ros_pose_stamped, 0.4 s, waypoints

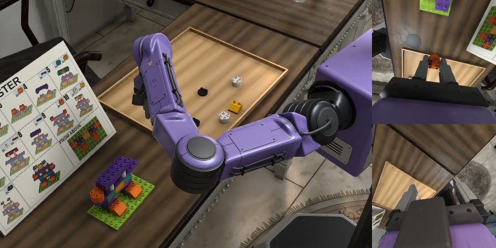R 594 -303 302, 0 0 -100, -52 -85 0, 94. L 433 376 141, 1 -1 -100, 97 24 1, 30. Camera -311 977 1069, 51 -49 -71, -69 -73 0
right_pose: {position: {x: 0.5940, y: -0.3026, z: 0.3016}, orientation: {x: 0.962, y: -0.272, z: -0.001, w: 0.001}}
right_gripper: {position: 0.0940}
left_pose: {position: {x: 0.4330, y: 0.3759, z: 0.1405}, orientation: {x: 0.618, y: 0.786, z: 0.000, w: 0.009}}
left_gripper: {position: 0.0298}

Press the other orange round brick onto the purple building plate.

right_pose: {position: {x: 0.5941, y: -0.3029, z: 0.3014}, orientation: {x: 0.962, y: -0.272, z: -0.001, w: 0.001}}
left_pose: {position: {x: 0.4033, y: 0.4926, z: 0.1479}, orientation: {x: 0.614, y: 0.789, z: 0.001, w: 0.000}}
left_gripper: {position: 0.0008}
